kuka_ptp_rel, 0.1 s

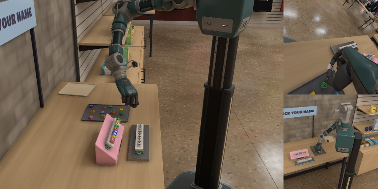R joints 1 77 -44 106 104 -34 -73, 321 -279 58, -1 -1 -100, 32 95 -1, 5, tips 18 33 107, 19 61 108, 7 45 62, -10 42 56, -22 41 51. Torso joints 861. Base. Camera 1329 456 678, -76 -51 -41, -56 83 2

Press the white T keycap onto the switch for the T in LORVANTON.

PTP_REL {A1 0.44, A2 -0.08, A3 -0.99, A4 1.51, A5 -9.21, A6 2.43, A7 13.16}
GRIP(0.0)
